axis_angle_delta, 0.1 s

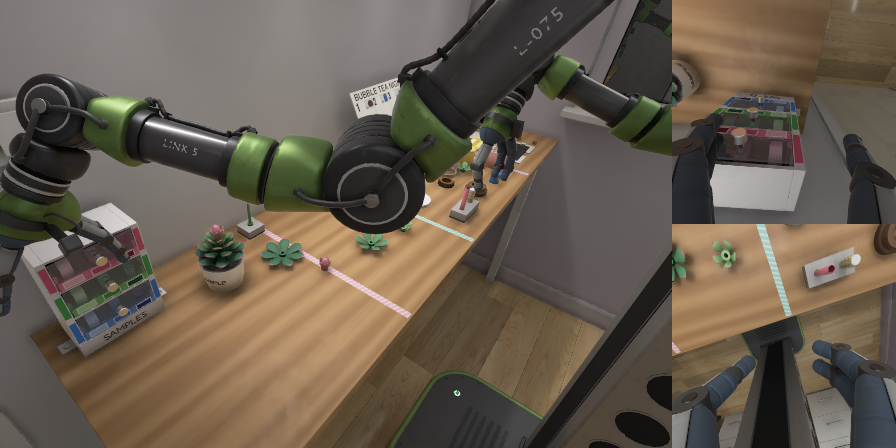R 257 -142 985, -11 -1 -99, -22 -97 4, 62, tips 0 -40 145, 12 39 147, -12 39 147. L 603 568 983, 18 0 -98, 0 100 0, 126, tips 0 75 146, 12 -74 147, -12 -75 147. Base. Camera 82 632 1354, 49 -65 -58, -78 -63 4

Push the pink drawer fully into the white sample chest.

right position: 0.0 0.0 0.0; rotation: 0.78 -0.63 0.00 0.1; gripper: 6.2; thumb: 0.0 0.0 0.0; index: 0.0 0.0 0.0; middle: 0.0 0.0 0.0
left position: 0.8 0.0 0.0; rotation: 0.37 -0.90 0.24 0.1; thumb: 0.0 0.0 0.0; index: 0.0 0.0 0.0; middle: 0.0 0.0 0.0
base: 0.0 0.0 0.0
